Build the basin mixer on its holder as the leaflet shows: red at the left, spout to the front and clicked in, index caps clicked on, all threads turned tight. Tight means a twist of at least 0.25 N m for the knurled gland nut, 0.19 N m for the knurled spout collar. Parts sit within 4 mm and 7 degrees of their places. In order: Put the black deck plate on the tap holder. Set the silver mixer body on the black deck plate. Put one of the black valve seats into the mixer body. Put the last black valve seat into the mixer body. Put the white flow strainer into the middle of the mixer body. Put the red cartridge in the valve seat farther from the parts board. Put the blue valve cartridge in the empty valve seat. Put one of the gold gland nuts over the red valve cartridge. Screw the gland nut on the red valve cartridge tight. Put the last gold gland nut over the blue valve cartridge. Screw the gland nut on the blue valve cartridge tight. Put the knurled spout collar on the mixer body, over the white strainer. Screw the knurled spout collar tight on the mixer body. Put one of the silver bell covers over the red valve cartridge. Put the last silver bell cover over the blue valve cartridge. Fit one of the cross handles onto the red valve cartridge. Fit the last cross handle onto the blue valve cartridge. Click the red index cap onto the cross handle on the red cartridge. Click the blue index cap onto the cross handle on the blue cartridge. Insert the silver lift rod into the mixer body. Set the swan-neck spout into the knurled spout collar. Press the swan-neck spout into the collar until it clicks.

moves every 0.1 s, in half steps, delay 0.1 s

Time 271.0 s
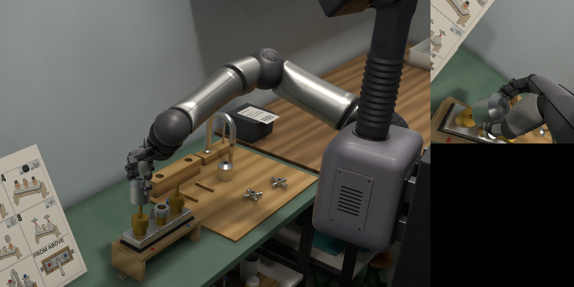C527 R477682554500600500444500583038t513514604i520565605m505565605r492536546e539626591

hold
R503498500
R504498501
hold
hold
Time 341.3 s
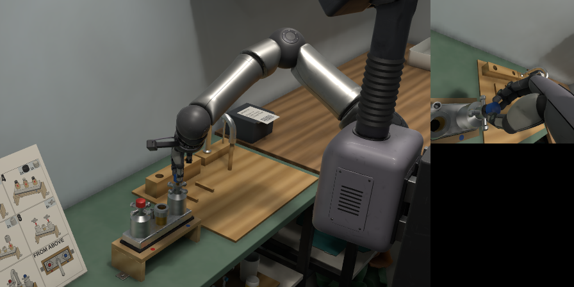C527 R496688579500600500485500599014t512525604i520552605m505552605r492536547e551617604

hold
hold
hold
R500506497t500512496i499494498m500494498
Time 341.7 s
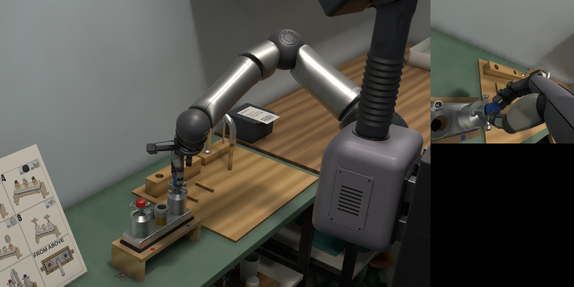C527 R496690579500600500484500599014t512525604i520553605m505552605r492536547e550618603

R500514497t502522491i498489496m500489495r500500501
R500518497t504533484i498483493m499484492
R501520498
Ri497483493m500484492r500500499
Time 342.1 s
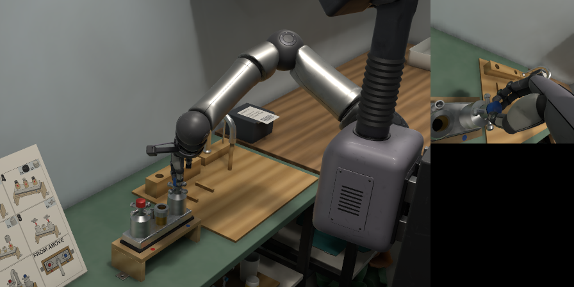C527 R496691579500600500484500599010t512528604i521552605m503550605r492536548e550618603

hold
Ri495483493
hold
hold
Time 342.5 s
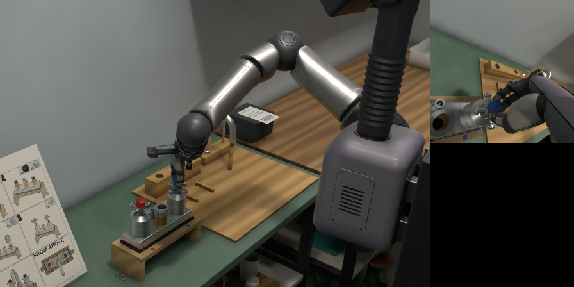C527 R496692578499600500484500599010t512528604i520553605m503549604r492536547e550619603

R498506499e499510504
R498500499
R498498499
R500496500
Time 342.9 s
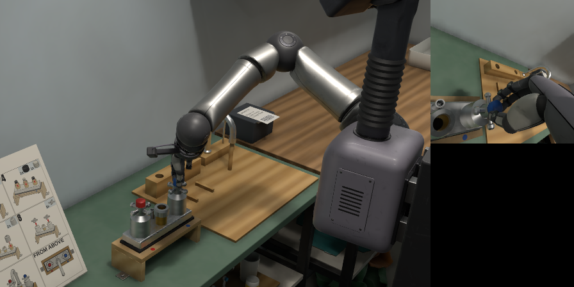C527 R496692578500600500484500599010t512528604i519553605m503550605r492536547e550619603

R500496500
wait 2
R500500500
R500502500t502523490i498485495m501489494
Rt500508498i500495499m501496499
Rt500499500i500501500m500501500
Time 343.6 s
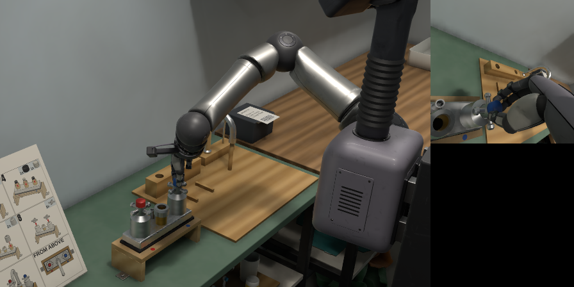C527 R496692578500600500484500599011t512528604i519553605m503550605r492536547e550619604

Rt500498500i499502500m500502500
Rt500497500i499504500m499504500
Rt500497500i499504500m499505500
Rt500492500i500508500m501510500r500499504
Ri501504500m502507500
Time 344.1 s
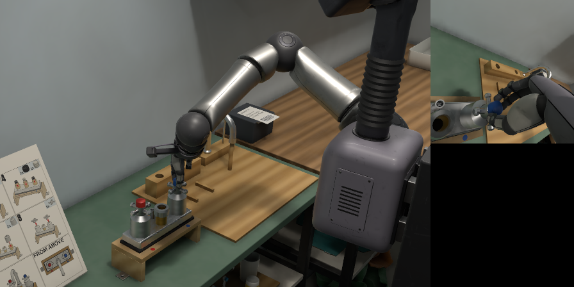C527 R496692579500600500484500599018t512524604i519557605m503554605r492536547e550619604

Rt501495500r500499504
Rr500499505
R501496498m501500500
R501478498500498500500
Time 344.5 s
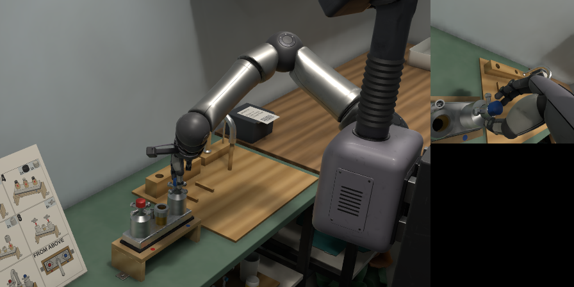C527 R496692579500600500484500599030t513518604i520561605m505561605r492534552e550619604

R503458505t500503501i500497500m501497500r500500502
R509442533500494500500t500508499i500496499m500496499r500500501
R517440568500490500500t500502500i500497500m500498500e561476549
R526456605500488500500t501509498i500495499m500495499r500500499e580488570
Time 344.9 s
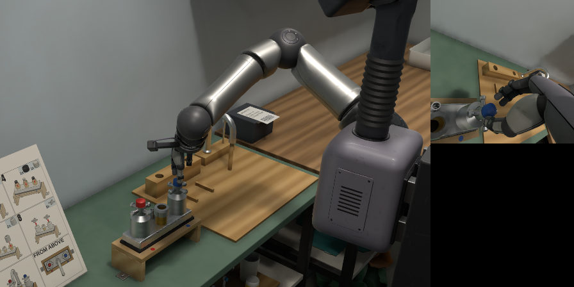C527 R496687580500600500483500599026t513520604i520559605m505558605r492534555e552617605

R532476629500488500500t501517495i499491498m500491497r500500498e593500580
R535490641500490500500t500498500i500501500m500501500r500500501e599510577
R537496643500490500500t499493502r500500501e602518572
R538498644501490498500e602522564
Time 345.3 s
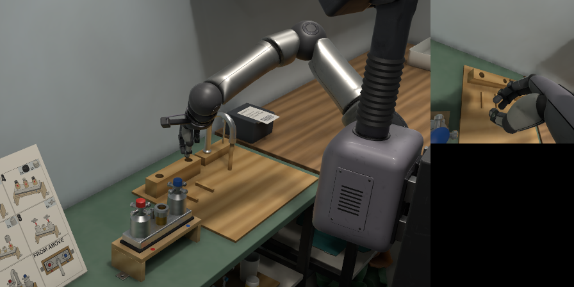C527 R500682598500600499477501597007t514532602i519552604m505552603r492534554e565616616

R538498644501488498500e601526556
R537500645503488500500e598528548
R537498645502488501500e593534541
R535500644502490501500e588536535
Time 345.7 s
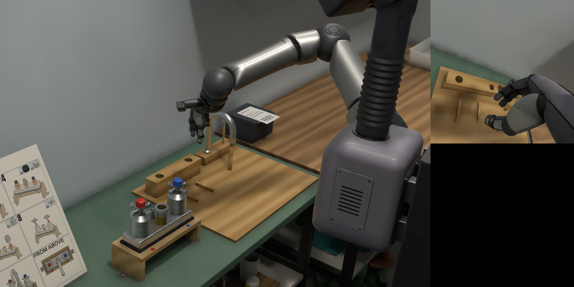C527 R506682621500600499471501596024t512521605i520558605m505558605r492534555e581619625

R535498644500490500500e578536527
R537498645500490500500e571536521
R537498645502488501500e561534516
R537500645502488501500e551532513
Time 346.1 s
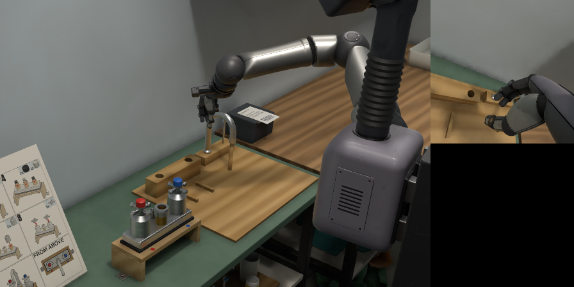C527 R511682644500600499466501594024t512521605i520558605m505558605r492534555e594625630

R537500645503488500500e538530510
R537498645503490500500
R537500645503490500500
R535504644502490501500
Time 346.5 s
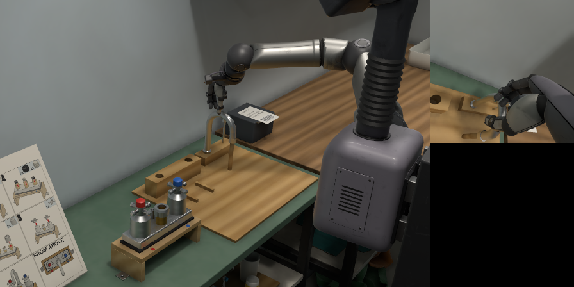C527 R517682667500600499460501592024t512521605i520558605m505558605r492534555e601629632

R536516640502488501500
R532544623502490501500
R525568600503492500500
R517578565
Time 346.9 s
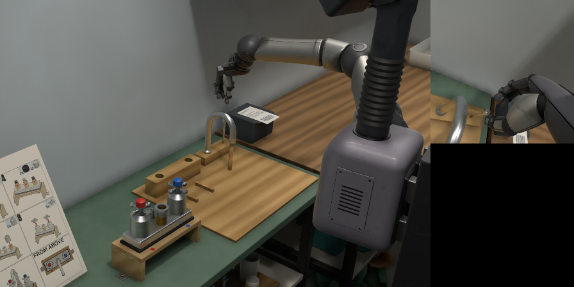C527 R522684689500600499455501589024t512521605i520558605m505558605r492534555e599632633

R509572533
R504548511
hold
hold
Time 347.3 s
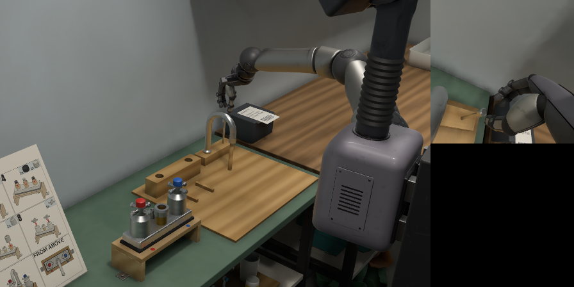C527 R524696697500600500453500588024t512521605i520558605m505558605r492534555e595637633

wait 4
R500498497
hold
hold
R500516497
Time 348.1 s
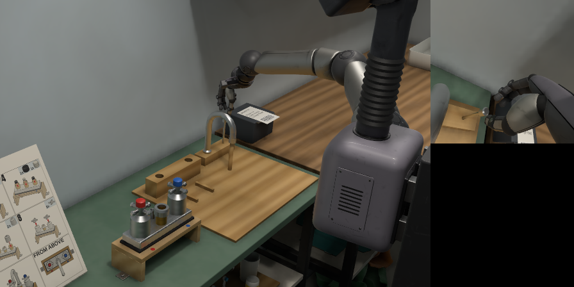C527 R524697698500600500453500588024t512521605i520558605m505558605r492534555e595637633

R498532499e493518502
R498542499
R498538499499500502500
R500526497
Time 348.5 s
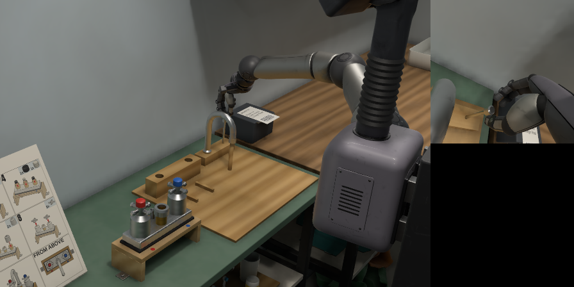C527 R524702698500600500453500588024t512521605i520558605m505558605r492534555e594639634

hold
R500504497500500500500
hold
R500498497
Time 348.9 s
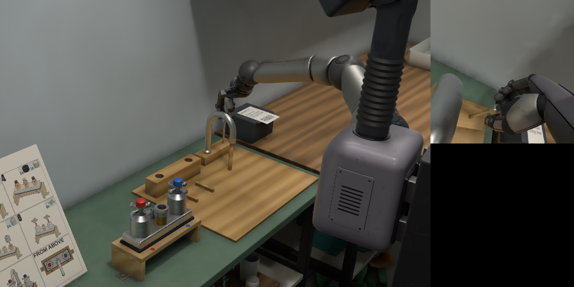C527 R524705698500600500453500588024t512521605i520558605m505558605r492534555e594640634

Rt500506499i500497500m500496500
Rt500507499i500496500
Rt500506500m500496500
Ri500496500m500496500
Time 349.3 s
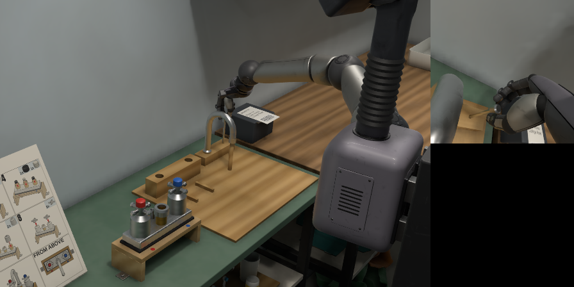C527 R524705698500600500453500588016t512526604i520555605m505555605r492534555e594640634

Rt500503500i500496500m500496500
Rt500504500i500496500m500496500
Rt500504500i500496500m500495500
Rt500499500i500496500m500501500
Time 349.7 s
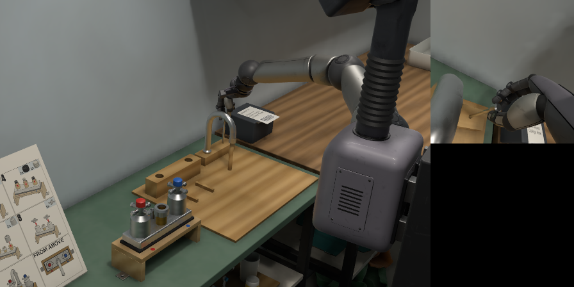C527 R524704698500600500453500588009t512529605i520551605m505551605r492534555e594640634

Rt500501500i500499500m500499500
Rt501506498i499499499m500498499r500500499
R501496498t501509497m500496498r500500497
R501480498t501507498m500497499
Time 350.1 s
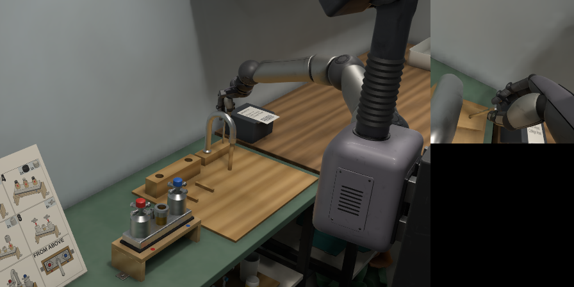C527 R524704698500600500453500588008t513529605i520550605m505550605r492534555e594640634

R500462497i500498500
R500444497t500505499r500500498
R500432497i500497499
R500422497
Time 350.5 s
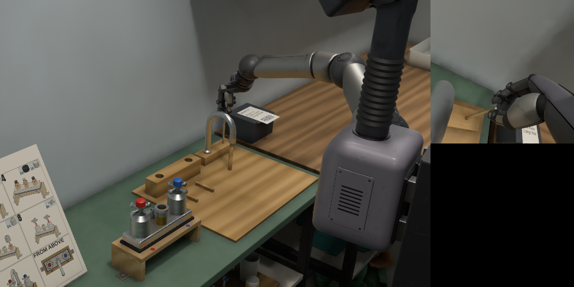C527 R524699698500600500453500588008t513530604i520550606m506550606r492534552e594639634

R501414496
R499396492r500501499
R498380486500502500500e507466495
R493366474e506462492
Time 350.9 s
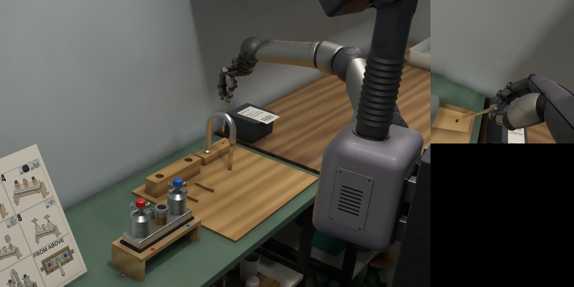C527 R524686697500600500453500588008t513530605i520550605m506550606r492534551e596634633

R488364457e505458491
R480372435500502500500e507456488
R472386413e508456486
R466410393501502498500e508460486
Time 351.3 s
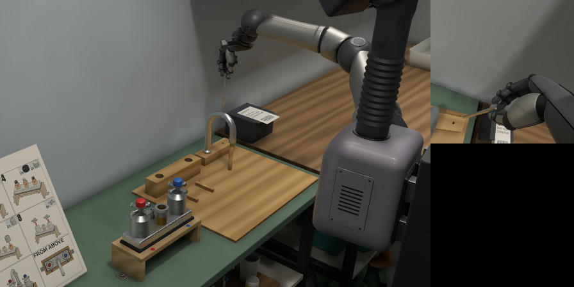C527 R522666691499600500454500589008t513530605i520550605m506550606r492535550e597628632

R461432379501502498500t500506498m500496498e504464488
R457458368t500507498r500500499
R457476362500502500500i499497499
R456494360498502499500r500501498
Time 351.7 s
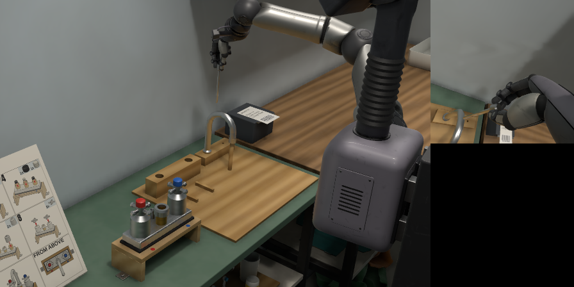C527 R516655673500600500455500589007t513530605i520550605m506550605r492535550e599622630

R456502360
R455510358498502499500e470476486
R455512358e461476484
R455514358500502500500e454474481
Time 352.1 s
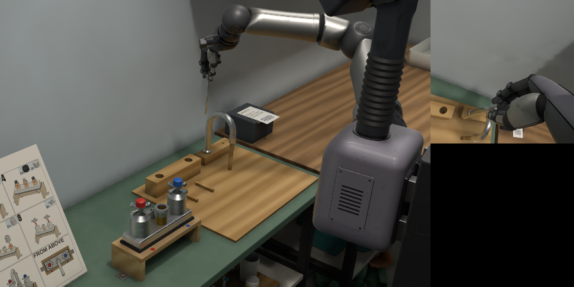C527 R509656651500600500456500590007t513530605i520550605m506550605r492536548e596617627

R455512358500502500500e446470475
R455512358e438468468
R455512358e432468463
R455514358498502499500e426470458
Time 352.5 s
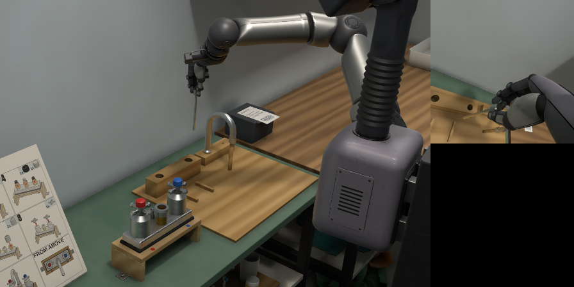C527 R502658629500600500457500590007t513530605i520550605m506550605r492536548e588613624

R455514358e422472453
R455514358e417474446
R455512358500502500500e417478441
R455512358e415482434
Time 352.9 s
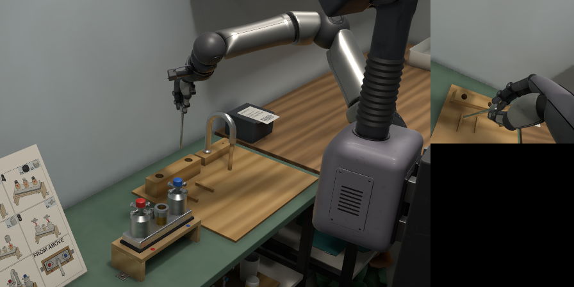C527 R494660608501600500458500591007t513530605i520550605m506550605r492536548e576608617

R456512357e415488427
R455516358e416492419
R457522362500502500500e418500416
R461542376e423512423
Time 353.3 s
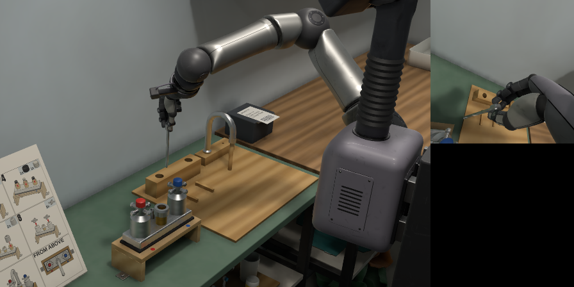C527 R487662586501600500458500591007t513530605i520550605m506550605r492536548e563606606

R469562395e430522434
R479570427e447528457
R488564457499500502500
R497544482
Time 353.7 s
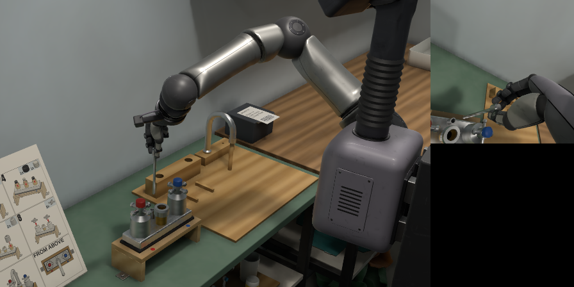C527 R482671571501600500459500591007t513530605i520550605m506550605r492536548e551608595

R499524494
hold
R501502498
hold
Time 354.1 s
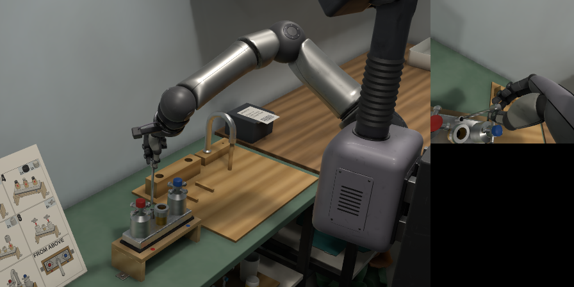C527 R482676569500600500459500591007t513530605i520550605m506550605r492536548e549611593

hold
hold
hold
hold
R502498501
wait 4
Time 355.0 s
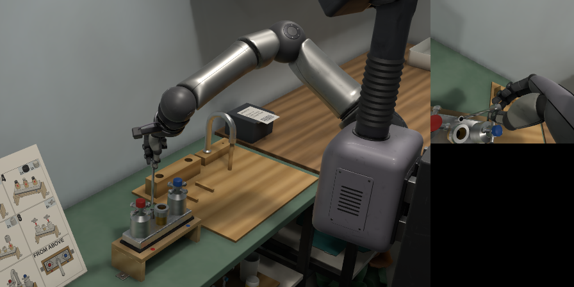C527 R482676570500600500459500591007t513530605i520550605m506550605r492536548e549611594

R502500494
R503502493503500500500
hold
hold
R501506498
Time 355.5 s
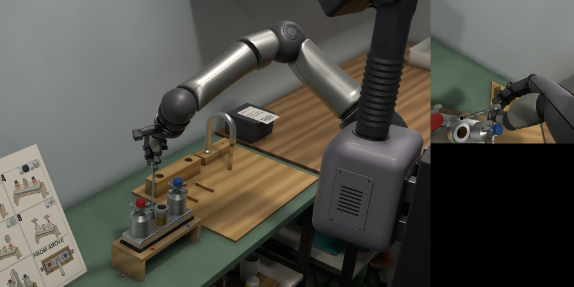C527 R482676569501600501459500591007t513530605i520550605m506550605r492536548e548610593

R501514498i500498500
R501520498
R501522498
R501516498
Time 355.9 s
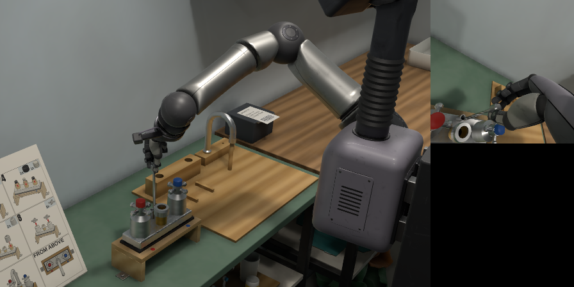C527 R482678569501600501459499591007t513530605i520550605m506550605r492536548e548611593

hold
hold
hold
hold
R500498500
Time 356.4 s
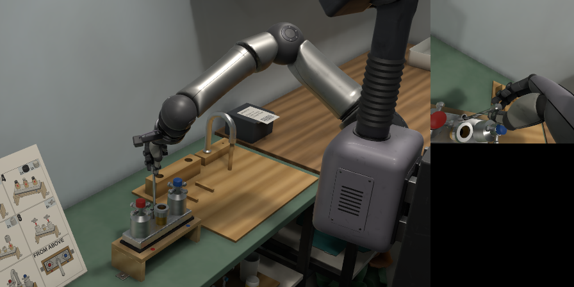C527 R482680569500600501459499591007t513530604i520550605m506550605r492536548e548611593

R500490500
R500484500
R500480497
R501482498
hold
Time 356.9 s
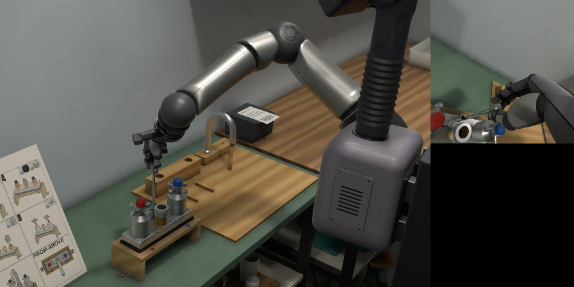C527 R482678569501600501459499591007t513530605i520550605m506550605r492536548e548611593

R501494498
hold
hold
R501500496502500504500
R501500496503500505500
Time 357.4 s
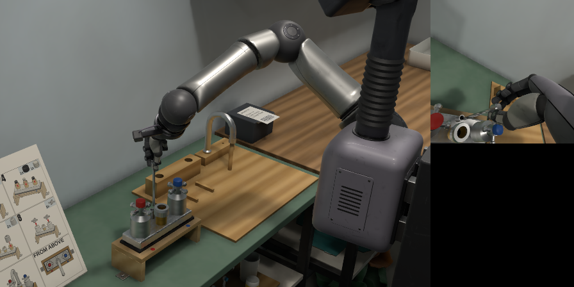C527 R482677569501600501459499591007t513530605i520550605m506550605r492536548e549610593

hold
R501502498
R501506498
R501512498
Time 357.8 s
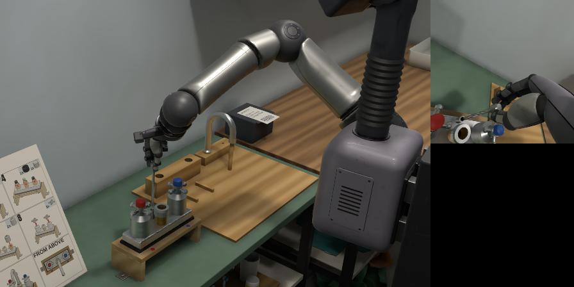C527 R482677569498600502459497591007t513530605i520550605m506550605r492536548e549610592

R501516498e493512505
R501518498
hold
hold
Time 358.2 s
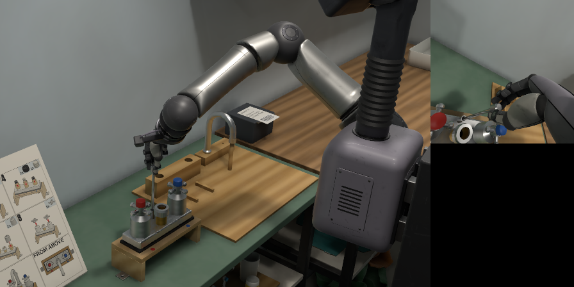C527 R482679569498600502459497591007t513530605i520550605m506550605r492536548e548611592

R501502498
hold
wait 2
R501508498
R501518498
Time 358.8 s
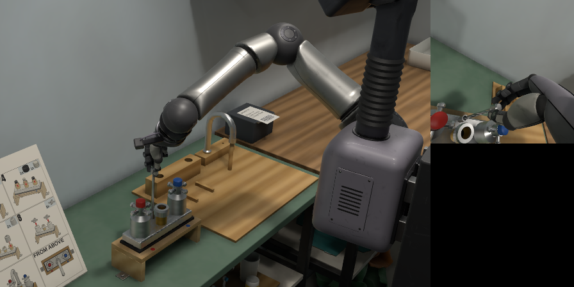C527 R482680569498600502459497591007t513530605i520550605m506550605r492536548e547612593

R501524498
R501524498
hold
R500508497t500505498m499497499
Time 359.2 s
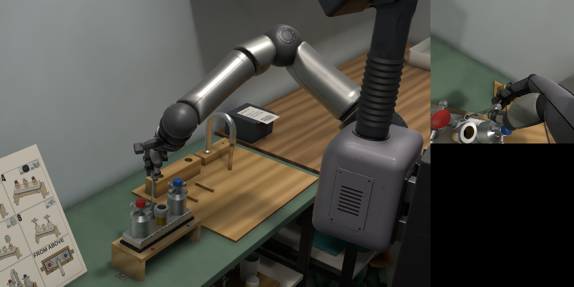C527 R482683569498600502459497591007t513530605i520550605m506550605r492536548e547613592

Rt500502500i500499500m500499500
Rt500499500i500501500m500501500
Rt500498500i500502500m501502500
Rt500497500i500504500m500504500
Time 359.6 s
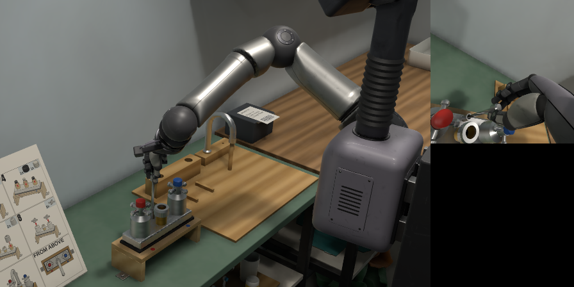C527 R482685569498600502459497591009t513529605i520550606m506551605r492536548e546613592

Rt500496500i500505500m500504500
Rt500494500i500505500m500505500r500499503
Rm500503500r500498505
Rr500498505
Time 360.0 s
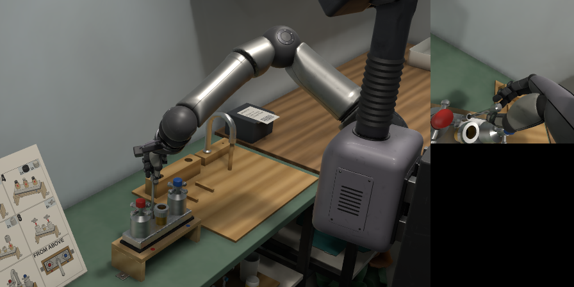C527 R482685569498600502459497591018t512525605i520555606m506555605r492536549e546613592

Rr500499504
hold
Rr500500502
hold
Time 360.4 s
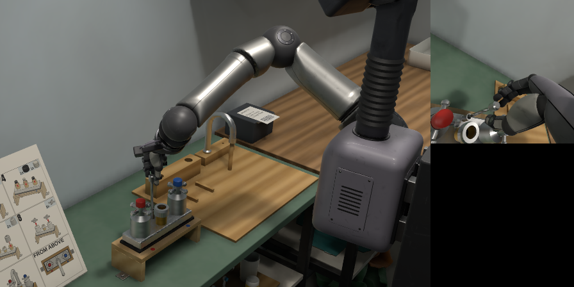C527 R482685569498600502459497591022t512522605i520557606m506557605r492534554e546613592

hold
R501480498
R501460498
R501442498
R503440500e517480504
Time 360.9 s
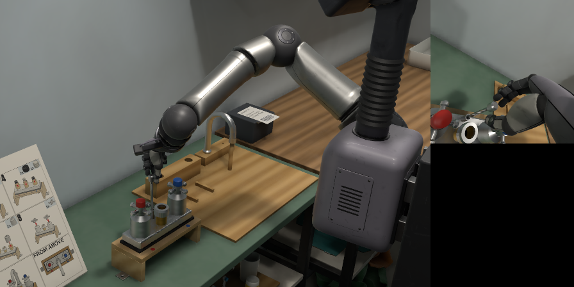C527 R482683569498600502459497591022t512522605i520557606m506557605r492534555e547612592

R503456500
hold
hold
R500496497
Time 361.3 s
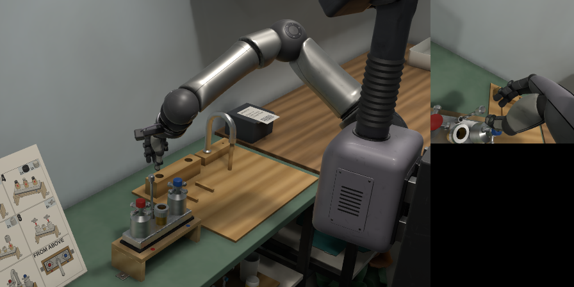C527 R483675569498600502459497591022t512522605i520557606m506557605r492534555e549609593

hold
hold
B501499500
B508495500
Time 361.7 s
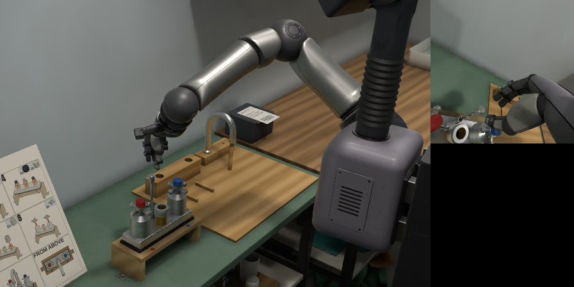C527 R482675569498600502459497591022t512522605i520557606m506557605r492534555e549609593

B520488500
B530483500
R494504511 B531483500
B521488500
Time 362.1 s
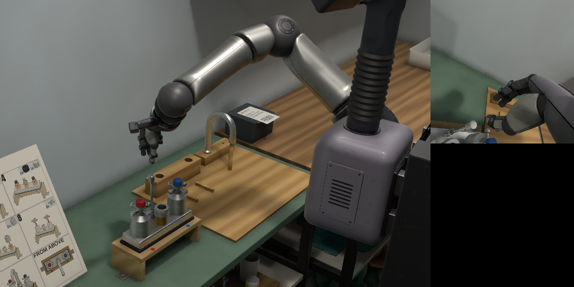C527 R478675577498600503459497591022t512522605i520557606m506557605r492534555e545609599

hold
hold
hold
hold
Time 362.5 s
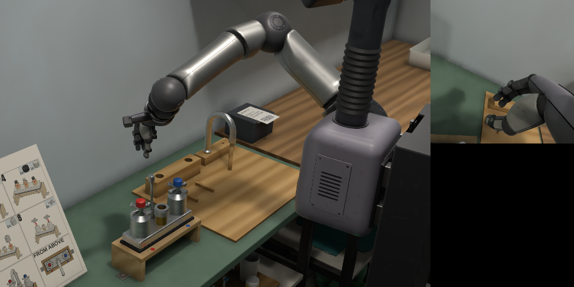C527 R476674580498600503459497591022t512522605i520557606m506557605r492534555e542609605

hold
hold
hold
hold
